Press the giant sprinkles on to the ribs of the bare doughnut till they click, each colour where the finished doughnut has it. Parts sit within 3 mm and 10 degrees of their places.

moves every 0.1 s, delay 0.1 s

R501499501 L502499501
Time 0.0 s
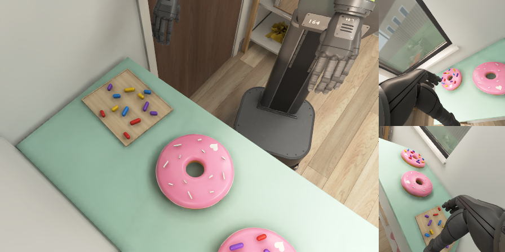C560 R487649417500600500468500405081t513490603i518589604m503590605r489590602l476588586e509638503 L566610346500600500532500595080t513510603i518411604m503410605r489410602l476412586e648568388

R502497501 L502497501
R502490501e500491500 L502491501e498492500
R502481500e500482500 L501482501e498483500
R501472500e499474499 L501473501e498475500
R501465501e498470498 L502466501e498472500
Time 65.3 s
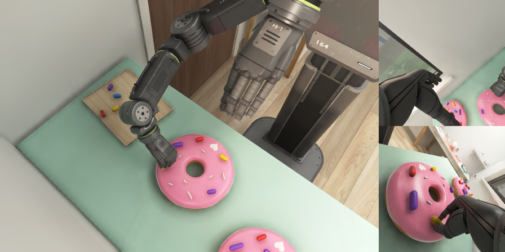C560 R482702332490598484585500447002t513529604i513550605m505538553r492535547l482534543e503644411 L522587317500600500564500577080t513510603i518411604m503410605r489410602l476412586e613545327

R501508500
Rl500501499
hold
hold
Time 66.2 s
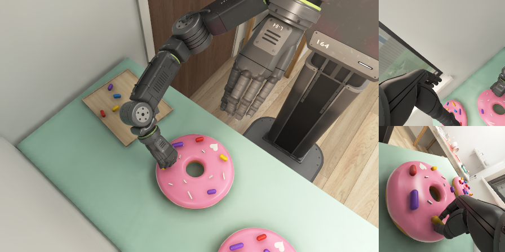C560 R482702332490598484585500447003t512528604i513550605m505538553r492536547l482535542e503644410 L522587317500600500564500577080t513510603i518411604m503410605r489410602l476412586e613545327

R501485501499506501500t500498500i500501500
R499477506498511502500t500497500i500502500
R489475522497515502500t500494500i499505500m500499503r500500501l500500502
R477479540497517502500r500497503l500498504
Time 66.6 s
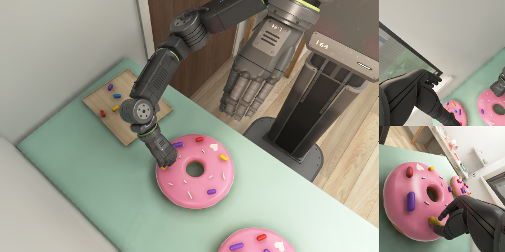C560 R481697333487598484580500439008t512525604i513554605m505538554r492536548l482535543e501643417 L522587317500600500564500577080t513510603i518411604m503410605r489410602l476412586e613545327

R466487555497518502500i500503500m500499506r500498505l501497504
R461493562497519502500m500500504r500499503l500499503e497484557
R459497564497519503500r500500502l500500503
R459498564498519503500m500500502r500500502
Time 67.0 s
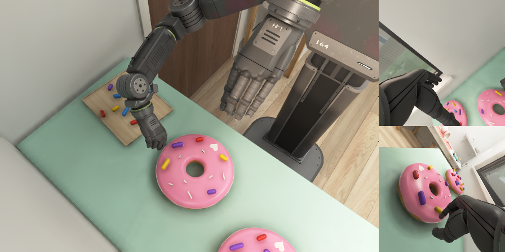C560 R469694351481597483566500424013t512522604i513557606m505537559r492534552l482533547e500638435 L521587317500600500564500577080t513510603i518411604m503410605r489410602l476412586e613545327

R460498565498519503500m500500502
R460498565498518504500r500500502l501500501
R459499565498518504500m500500502r500500502
R459499565499518504500
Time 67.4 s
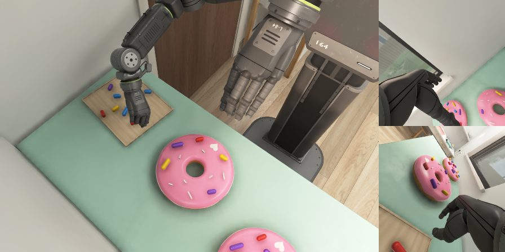C560 R456694372475596485549500413013t512522604i513557606m505537561r492534554l482533549e502632450 L522587317500600500564500577080t513510603i518411604m503410605r489410602l476412586e613545327

R459500564499519504500l500499501
R459502563499519504500m500500501
R461511561499519504500
R464522557499519504500e504502506
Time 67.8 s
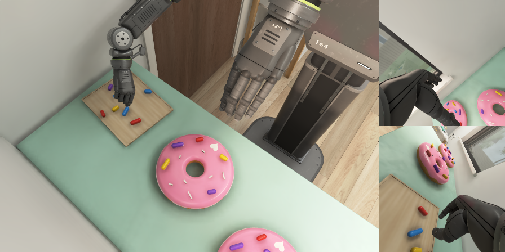C560 R442695392469594490530499405012t512522604i513557606m505536562r492534555l482532550e504628457 L522587317500600500564500577080t513510603i518411604m503410605r489410602l476412586e613545327

R473531543500519504500
R483535528500518504500
R493528515501513504500
R498518506
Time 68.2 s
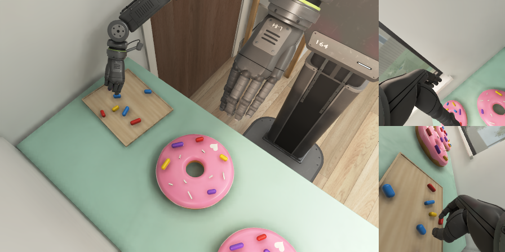C560 R435703403464593495513499401012t512522604i513557606m505536562r492534555l482532550e506631457 L522587317500600500564500577080t513510603i518411604m503410605r489410602l476412586e613545327

hold
R502503500500502501500
R502500500500501500500
hold
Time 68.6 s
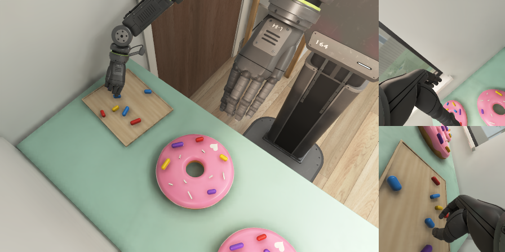C560 R434707404462593497508500400012t512522604i513557606m505536562r492534555l482532550e506632457 L522587317500600500564500577080t513510603i518411604m503410605r489410602l476412586e613545327

hold
hold
R501504499
R500509499
R501513499
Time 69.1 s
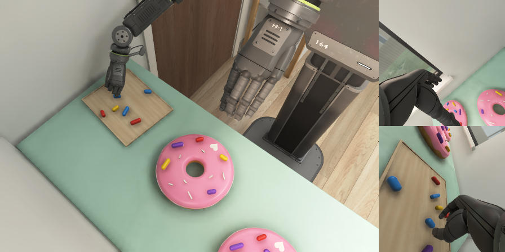C560 R434708404463593497508500400012t512522604i513557606m505536562r492534555l482532550e506633457 L522587317500600500564500577080t513510603i518411604m503410605r489410602l476412586e613545327

R501514500t500503500i500497500
R502512500t500505500i500494500
R502508500
Rt500504500i500494500
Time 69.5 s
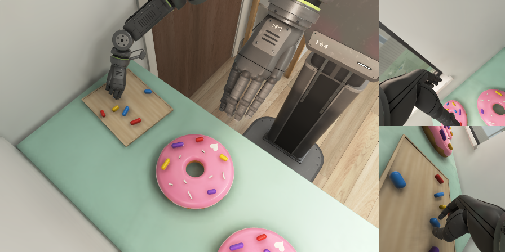C560 R434712404463593497508500400007t512525604i513553606m505536562r492534555l482532550e506636454 L522587317500600500564500577080t513510603i518411604m503410605r489410602l476412586e613545327

Rt500504500i500494500
Rt500504500i501494500
Rt501503499i501495498
Rt501508497i501492496m500500498r500500499l500501498
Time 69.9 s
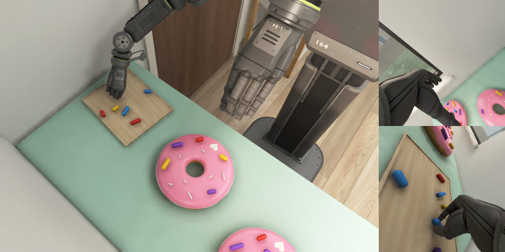C560 R434713404463593497508500400003t512527605i513549607m505536562r492534555l482532550e506637454 L522587317500600500564500577080t513510603i518411604m503410605r489410602l476412586e613545327

Rt502512496i502488495m500500497r500500497l501500498
Ri502489496l501500498
Rt501512496m500500497r500500498l501500498
R501497500500499500500i502489496r500500498
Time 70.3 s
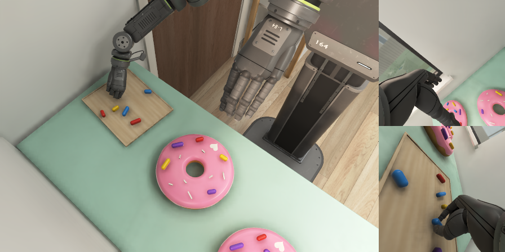C560 R434713404463593497508500400002t513527604i513548605m505537560r492534553l483533548e506637454 L522587317500600500564500577080t513510603i518411604m503410605r489410602l476412586e613545327

R501488501500493500500m500500497r500500498l500500498
R502475500500487500500
R508458494500481501500m500500497r500500498l500500498
R517446485499478500500
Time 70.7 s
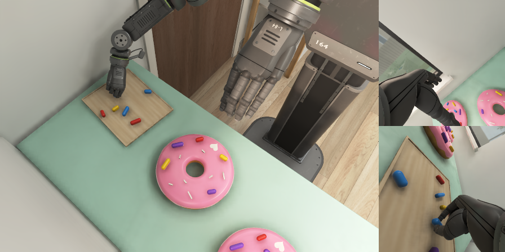C560 R434709404463593494516500401002t512528604i514548605m506537557r492533551l482533546e506634455 L522587317500600500564500577080t513510603i518411604m503410605r489410602l476412586e613545327

R530450471500477500500
R542463458500476500500m500500498r499501498l500501499
R551479448500476500500e497492499
R555490444500475500500e496502492
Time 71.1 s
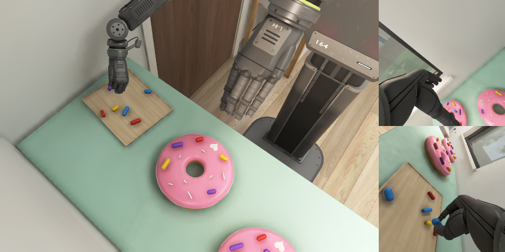C560 R443695394465593485540501408002t512528604i514548605m506537554r492534549l482533544e505627458 L522587317500600500564500577080t513510603i518411604m503410605r489410602l476412586e613545327

R557496442499475499500t502511497m500501499r500501499l500501499e496510486
R558498441499475499500
R558498441499476499500
R557499441500476500500
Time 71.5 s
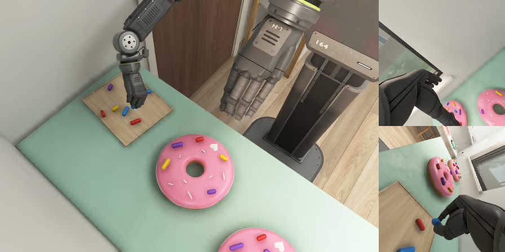C560 R460694375471593477563500422003t513528604i514548605m506538553r492535547l482535543e503631454 L522587317500600500564500577080t513510603i518411604m503410605r489410602l476412586e613545327

R557499441500476500500
R556499441500476500500
R556499441500476500500
R555500442499475500500e497522451
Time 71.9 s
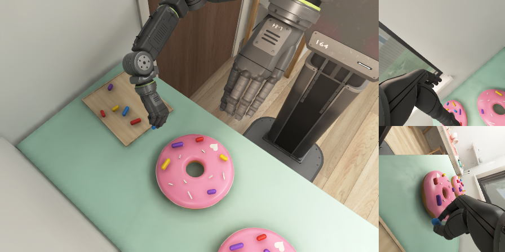C560 R478694356478593470581500441003t513528604i514548605m506538553r492535547l482535543e502639442 L522587317500600500564500577080t513510603i518411604m503410605r489410602l476412586e613545327

R548503450499475500500
R539505460499477500500
R525506475500483500500
R514504486500490500500
